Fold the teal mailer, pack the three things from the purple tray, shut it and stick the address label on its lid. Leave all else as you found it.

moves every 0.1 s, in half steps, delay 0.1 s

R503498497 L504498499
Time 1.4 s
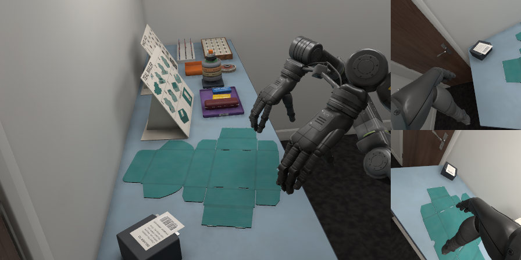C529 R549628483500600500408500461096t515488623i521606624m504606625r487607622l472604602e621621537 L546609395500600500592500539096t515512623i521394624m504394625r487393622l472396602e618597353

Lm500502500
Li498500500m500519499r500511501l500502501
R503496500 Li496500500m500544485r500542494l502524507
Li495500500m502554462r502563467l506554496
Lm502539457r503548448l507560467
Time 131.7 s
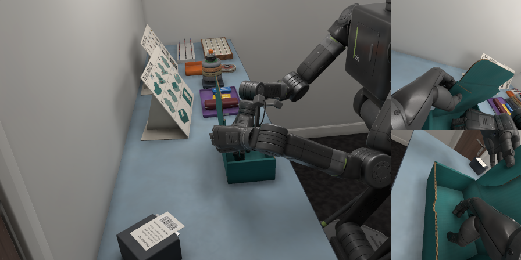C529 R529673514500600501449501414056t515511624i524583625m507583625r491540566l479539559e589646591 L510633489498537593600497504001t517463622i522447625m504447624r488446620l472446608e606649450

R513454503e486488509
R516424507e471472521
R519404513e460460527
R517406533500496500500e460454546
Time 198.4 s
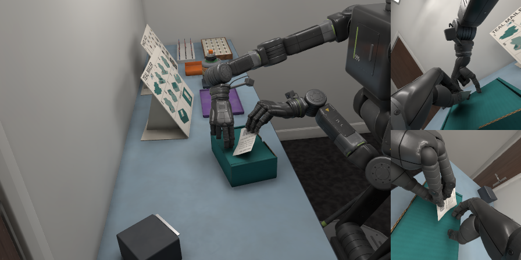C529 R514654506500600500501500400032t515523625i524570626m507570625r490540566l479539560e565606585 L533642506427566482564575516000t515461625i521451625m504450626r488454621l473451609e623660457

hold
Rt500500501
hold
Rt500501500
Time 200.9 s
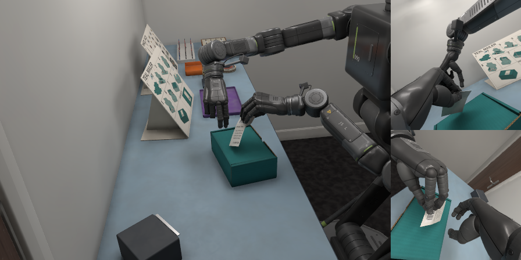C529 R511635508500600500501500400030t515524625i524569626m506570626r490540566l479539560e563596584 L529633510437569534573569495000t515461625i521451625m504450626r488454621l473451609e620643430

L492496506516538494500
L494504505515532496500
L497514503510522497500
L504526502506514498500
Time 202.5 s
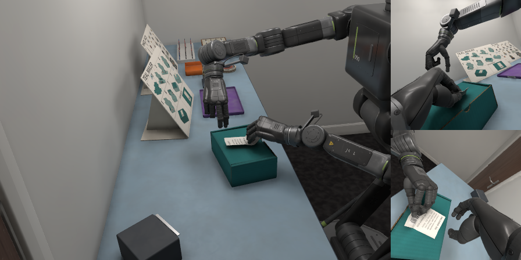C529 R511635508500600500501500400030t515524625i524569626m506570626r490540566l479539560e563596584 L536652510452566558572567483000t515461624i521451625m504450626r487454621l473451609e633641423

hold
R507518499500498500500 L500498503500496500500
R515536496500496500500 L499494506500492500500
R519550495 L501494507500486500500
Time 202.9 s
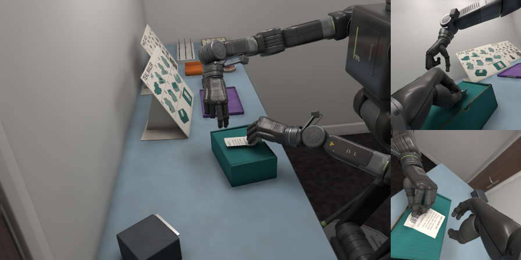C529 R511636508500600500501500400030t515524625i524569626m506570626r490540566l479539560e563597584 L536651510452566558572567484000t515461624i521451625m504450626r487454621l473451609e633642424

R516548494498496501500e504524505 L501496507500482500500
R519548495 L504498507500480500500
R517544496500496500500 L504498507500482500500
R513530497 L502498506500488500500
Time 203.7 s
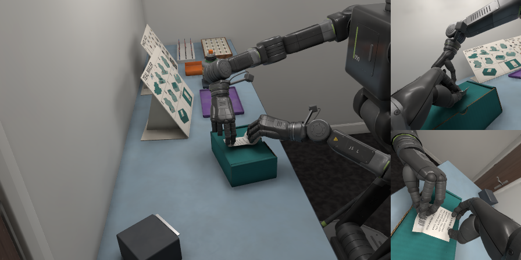C529 R515650505500600500505500400030t515524625i524569626m506570626r490540566l479539560e565604584 L536651511443566550574567496000t515461624i521451625m504450626r488454621l473451609e638652434

hold
hold
R503496503 L503496503
hold
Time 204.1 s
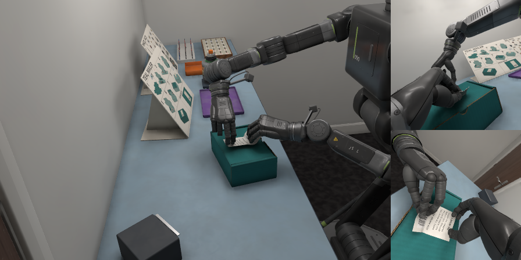C529 R515650505500600500505500400030t515524625i524569626m506570626r490540566l479539560e565604584 L536651511443566550574567496000t515461624i521451625m504450626r488454621l473451609e638652434

hold
L503498503
hold
hold
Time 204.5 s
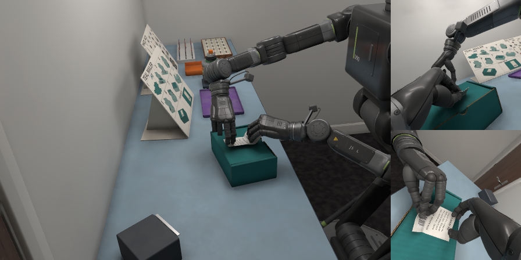C529 R515650505500600500505500400030t515524625i524569626m506570626r490540566l479539560e565604585 L536651511443566550574567496000t515461624i521451625m504450626r488454621l473451609e638652434

R503508503
R505516503
R505520503
R504516502
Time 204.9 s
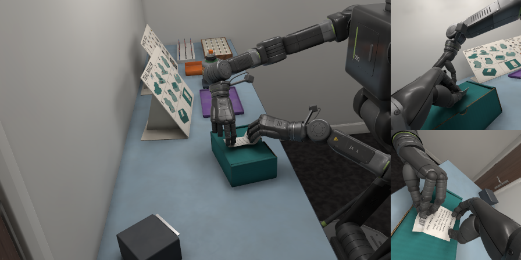C529 R516652506500600500505500400030t515524625i524569626m506570626r490540566l479539560e565606585 L536651511443566550574567496000t515461624i521451625m504450626r488454621l473451609e638652434

R503514503
R503518503 Lt501483494r500499501
L501498502
hold
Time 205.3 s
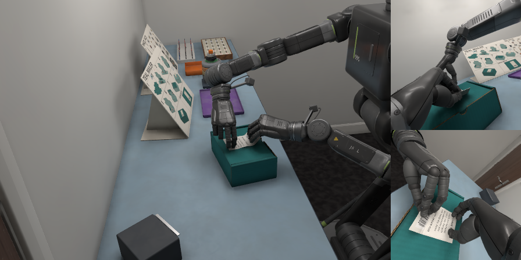C529 R516654505500600499505499400029t515524625i524569625m506568625r490540566l479539560e565607585 L536651511443566550574567496000t515461625i521451625m504451626r488455621l473451609e638652434

Rm500502501
hold
Rm500503501
Ri500501500 Lt500491497i500502499m500502499
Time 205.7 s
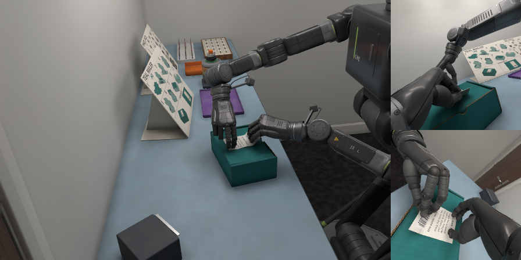C529 R516654505500600499505499400029t515524625i524569625m506568625r490540566l479539560e565607585 L536651511443566550574567496000t515461625i521451625m504451626r488454621l473451609e638652434

Lt500501500i500499500m500501500
Rt501501500m500503502 Lm500499500r500499500l500499500
Rm501503502 Lt500501500i500497501m500498500r500498500l500498500
Rm501504502 Lt500501500i500495502m500497500r500497500l500497500
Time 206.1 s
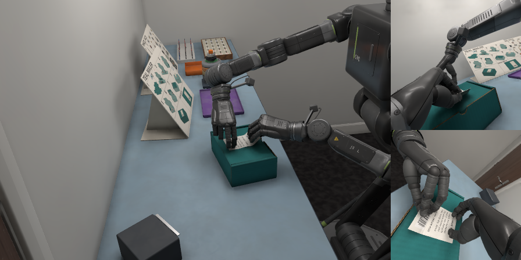C529 R516654505500600500505500400029t515524624i524569625m506568625r490540566l479539560e565606584 L536651511443566550574567496000t515464625i520452625m504450626r488454621l473450609e638652434

Ri499501500 Lt500501499m500496500r500496500l500496500
Lt501507499i500489500m500489499r500489500l499490500
Lt500509499i500490500m500490500r500491500l500489500
Ri501499500m500504502 Lt500509499i500492499r500491500l500491500
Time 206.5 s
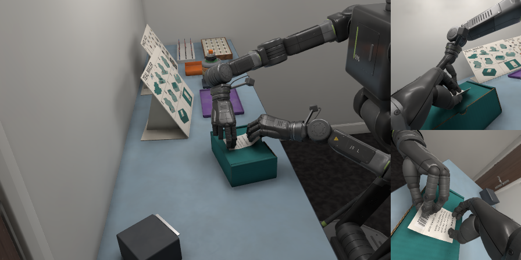C529 R516654505500600500505500400029t515525624i523570625m507569625r490540566l479539560e565606584 L536651511443566550574567496010t515468624i520443626m504442625r488445621l473442609e638652434

Ri501499500 Lt500504500r500493501l500495500
Lt500498501
Rt500499500m499504502 L501498502t500495501
L505496503
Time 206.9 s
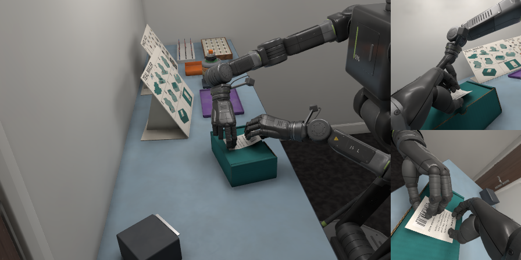C529 R516654505500600500505500400029t515525624i524569625m507569625r490540566l479539560e565606584 L536651511443566550574567496019t515472625i520438625m504438626r488437622l473435609e638652434

L515496506i501500500
Rm500505502 L525496505
L529494504e521498493
L535494502
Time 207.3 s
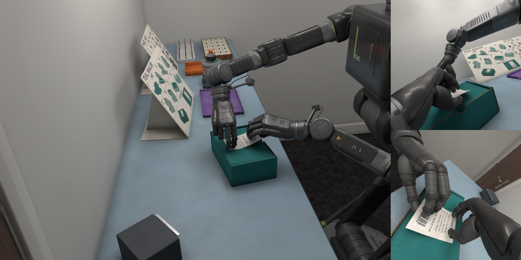C529 R516654505500600500505500400029t515524624i524569625m506568625r490540566l479539560e565606584 L539650511443566550574567496016t515469625i521438625m504438626r488437622l473435609e640652434

L540492501
L533494499
R501512504m500506502 L518496500
hold
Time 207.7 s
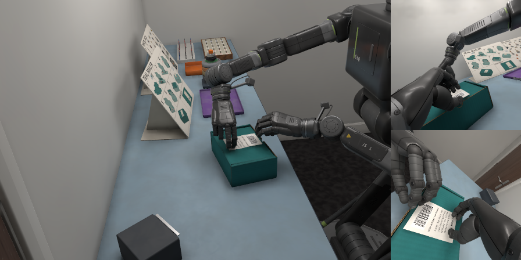C529 R516654505500600500505500400029t515524624i524569625m506569625r490540566l479539560e565607584 L546649511443566550574567496016t515469625i521438625m504438626r488437622l473435609e646651433

Rt501499500
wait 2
Rm501506502
L498500501
Rt501499501
Rt501499501i499500500
L498498501
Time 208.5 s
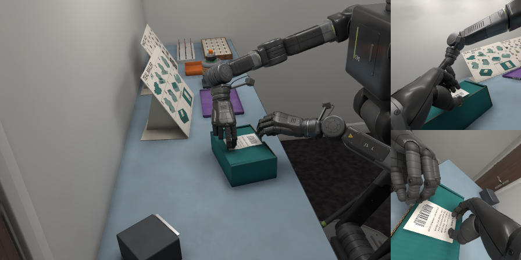C529 R516654506500600500505500400029t515525624i523569625m507570625r490540566l479539560e565607585 L546649511443566550574567496016t515469625i521438625m504438626r488437622l473435609e647651433

Rm500506502
hold
Ri501500500 L500498497499498498500t500502500i500498500m500498500r499498500l500498500
R501506504 L506490479496494495500t500507500i500492500m500492500r499493500l500492500
R504502505t501497500 L510480456495490494500t500513500i500487500m500487500r500490500l500488500
R515502509 L510476437495490491500t500516500i500484500m500484500r500489500l500485500
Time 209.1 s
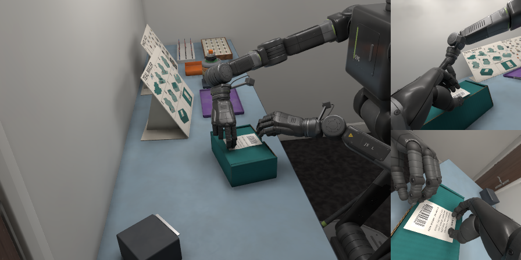C529 R516654506500600500505500400029t515525625i524569625m507570625r490540566l479539560e565606585 L547648508443568547575566497026t515474625i521433625m504433626r487432622l473430609e647649430

R527502511t500499500m500504502 L506480428495492488500t500515500i500486500m500486500r500487500l500488500
R535504515t499501500m500503502 L500488418493498485500r500489500
R538504518m500501501 L493494410493504482500l500496500e492382405
R540506517m500500501 L488498404493506479500e489360405
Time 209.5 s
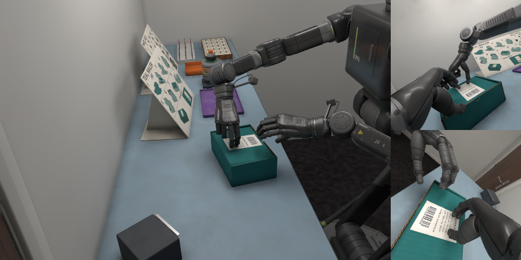C529 R519654507500600500505500400033t516523625i524569625m506573626r490540566l479539560e565608590 L548646495446573543580560498057t515489625i521417625m504417626r487418622l473416609e648640420

R540506514m500499500 L485496406493508479500
R537506511m500499500 L485492422492510481500
R533506512m501499500 L485486437492514481500
R530504511m501499500 L485484447493514479500
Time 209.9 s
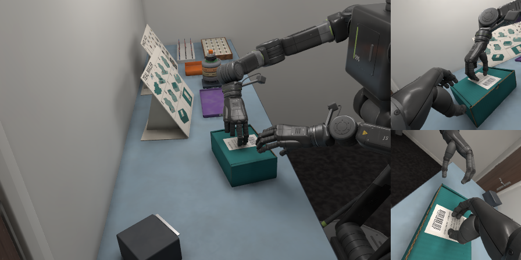C529 R527654509500600500505500400031t515524624i524569625m506571626r490540566l479539560e566611598 L545645476461582542588547489060t515491625i521416625m504416626r487416622l473413609e644606402

R527504511m501499500e501498520 L487484449493512482500
R526504510e501500517 L488486453494512484500
R525504508m500499501e503504513 L490486456496512485500
R526502507e505508512 L492486465497510487500
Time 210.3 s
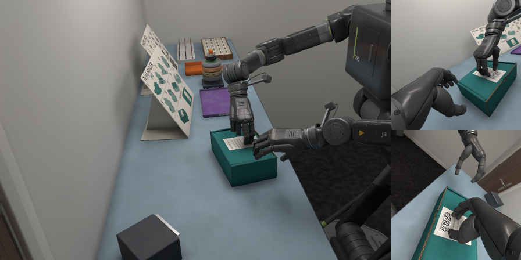C529 R532654511500600500505500400030t515524624i524569625m507569625r490540566l479539560e567611602 L542643466475588541591536480060t515491625i521416625m504416626r487416622l473413609e641594400

R532502510e504504517 L497490484498506491500
R533504512e504504520
R523504509m500502500
L503498503
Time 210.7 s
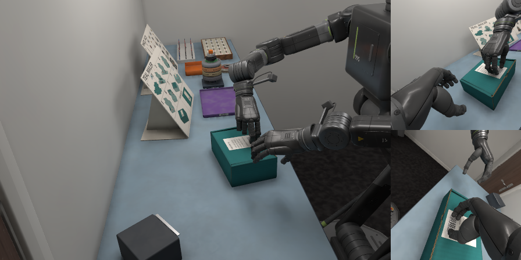C529 R537654512500600500505500400030t515524625i524569625m506568626r490540566l479539560e567612605 L541642462481589541592531476060t515491625i521416625m504416626r487416622l473413609e641594400

R505502503
R504502502
Rm501502501
hold
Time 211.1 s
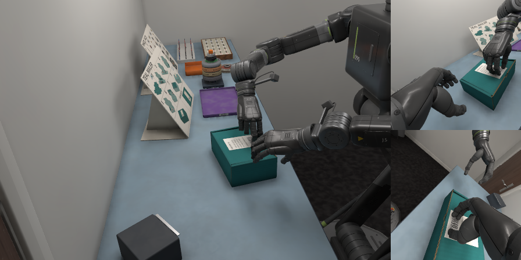C529 R537654512500600500505500400030t515524625i524569625m507569625r490540566l479539560e567612605 L541642462481589541592531476060t515491625i521416625m504416626r487416622l473413609e641594400

hold
L504496505
hold
Rm500503501 L504496505
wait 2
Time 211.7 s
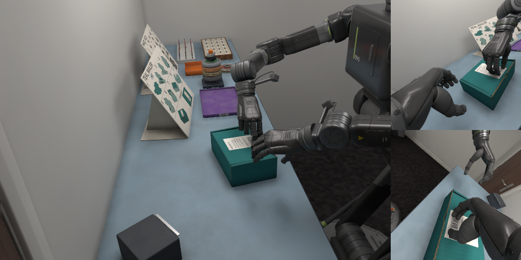C529 R537654512500600500505500400030t515524625i524569625m507569625r490540566l479539560e567612605 L542642462481589541592531476060t515491625i521416625m504416626r487416622l473413609e641594400

R503506500
R499510498m500503501
R499512498
hold
Rt499502499
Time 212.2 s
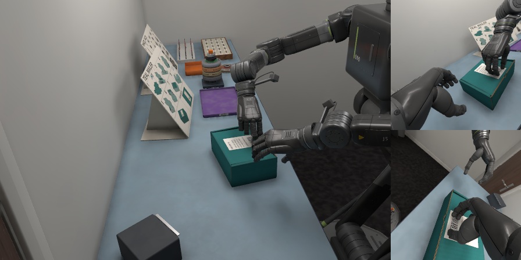C529 R537655511500600500505500400031t515522625i524569625m506568625r490540566l479539560e567612605 L542642462481589541592531476060t515491625i521416625m504416626r487416622l473413609e641594400

hold
Rt499503500m500504502
Rm500502501
R501500504t500501500i500502500m500505501
R501478507500502500500t500493501i500509501m500511502
R495454525497508500500t500484500i500517501m500518501
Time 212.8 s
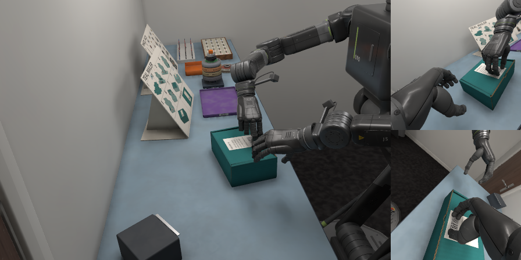C529 R537654512500600500505500400035t515522625i524572625m506573626r490540566l479539560e567611605 L542642462481589541592531476060t515491625i521416625m504416626r487416622l473413609e641594400

R488434554493516501500t500482500i500517500m500516500
R485436582490524500500m500510499
R482446598488530502500
R481460606490532500500e534486601
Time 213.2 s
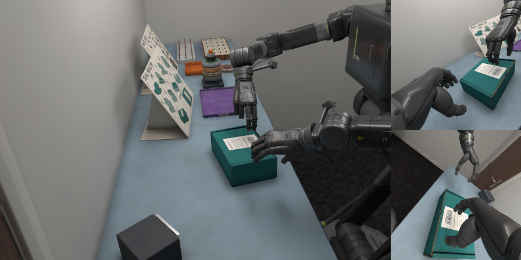C529 R534643522499600496493495400068t515505625i524589626m506589625r490540566l479539560e568609615 L542642462481589541592531476060t515491625i521416625m504416626r487416622l473413609e641594400

R481472606490532500500
R479478607490532500500
R479482607491532502500
R484486588493526501500
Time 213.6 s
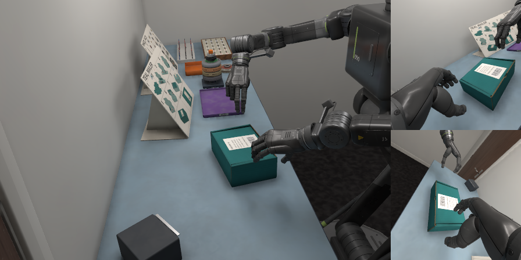C529 R530638546496599488468488406070t515504625i524589625m506589625r490540566l479539560e579607638 L542642462481589541592531476060t515491625i521416625m504416626r487416622l473413609e641594400

R495492548496514501500
R500496516
hold
R500498500
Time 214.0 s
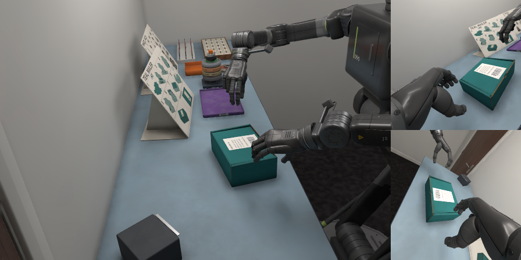C529 R529637552495599486463486408070t515504625i524589625m506589625r490540566l479539560e583607643 L542642462481589541592531476060t515491625i521416625m504416626r487416622l473413609e641594400

hold
hold
R501500502
hold
